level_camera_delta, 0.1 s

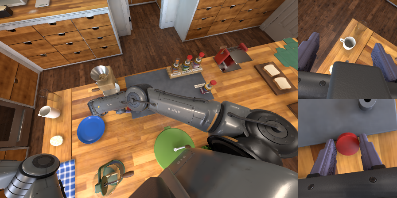R -159 753 212, 43 90 10, 24 0 -97, 41. L -698 267 51, -45 70 55, 77 0 64, 94. Base. Head -39 69. Camera 1689, 0 93 36, 100 0 0

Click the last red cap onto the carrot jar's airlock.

R500500500500500500486 L500500500 B500500500
